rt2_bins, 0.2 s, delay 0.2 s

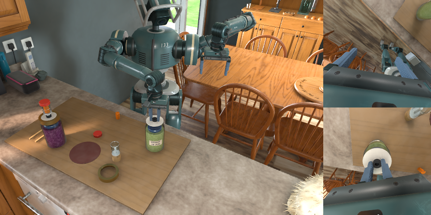R 521 58 194, 0 1 -100, -1 -100 -1, 23. L 300 323 339, 0 0 -100, 0 -100 0, 110. Base. Camera 1421 175 901, -81 -8 -58, -11 99 2

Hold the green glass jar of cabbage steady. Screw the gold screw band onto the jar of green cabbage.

0 128 128 129 128 128 130 76 128 128 128 128 128 128 0 128 128 128
